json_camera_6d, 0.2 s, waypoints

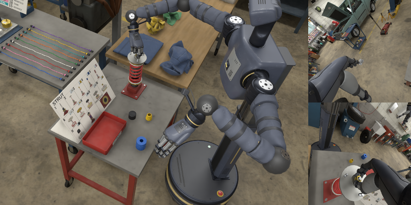R -98 -291 1819, -12 64 76, 38 74 -56, 11, tips 17 34 124, 24 58 125, 7 61 125, -10 42 56, -22 41 51. L 61 157 1147, -12 64 76, 86 -32 40, 96, tips 15 12 123, 21 -106 124, 4 -106 125, -13 -107 122, -28 -104 102. Base. Camera 1512, 11 -65 -76
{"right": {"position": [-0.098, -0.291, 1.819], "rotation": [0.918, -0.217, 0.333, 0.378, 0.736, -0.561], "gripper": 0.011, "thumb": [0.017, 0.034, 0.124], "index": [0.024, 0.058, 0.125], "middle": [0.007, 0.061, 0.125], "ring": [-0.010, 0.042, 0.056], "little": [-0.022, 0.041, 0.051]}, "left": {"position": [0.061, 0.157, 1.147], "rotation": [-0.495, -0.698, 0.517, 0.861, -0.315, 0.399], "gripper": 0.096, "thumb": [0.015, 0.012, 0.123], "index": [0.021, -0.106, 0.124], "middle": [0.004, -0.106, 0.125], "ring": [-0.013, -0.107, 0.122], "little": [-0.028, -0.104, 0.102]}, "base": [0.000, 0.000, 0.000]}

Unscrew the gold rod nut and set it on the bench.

{"right": {"position": [-0.100, -0.291, 1.819], "rotation": [0.640, -0.535, 0.552, 0.760, 0.549, -0.349], "gripper": 0.000, "thumb": [0.015, 0.047, 0.120], "index": [0.022, 0.051, 0.122], "middle": [0.006, 0.054, 0.122], "ring": [-0.011, 0.042, 0.056], "little": [-0.021, 0.041, 0.052]}, "left": {"position": [0.060, 0.157, 1.147], "rotation": [-0.495, -0.698, 0.517, 0.861, -0.316, 0.398], "gripper": 0.096, "thumb": [0.015, 0.012, 0.123], "index": [0.021, -0.106, 0.124], "middle": [0.004, -0.106, 0.125], "ring": [-0.013, -0.107, 0.122], "little": [-0.028, -0.104, 0.102]}, "base": [0.000, 0.000, 0.000]}
